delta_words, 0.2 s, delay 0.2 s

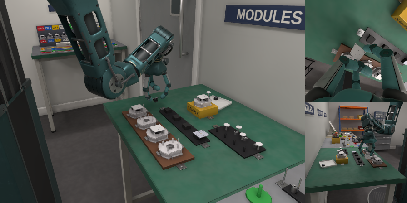R 0 353 830, 1 100 -2, 43 -2 -90, 44, tips 0 30 106, 26 15 153, -26 15 153. Base. Camera 429, -1 42 91, 100 2 0

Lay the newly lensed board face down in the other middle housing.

R left 24 up 15 near 98 tipaway 23 cw 1 tipleft 12 close 15t500500500i497498499m503499499 B500500500
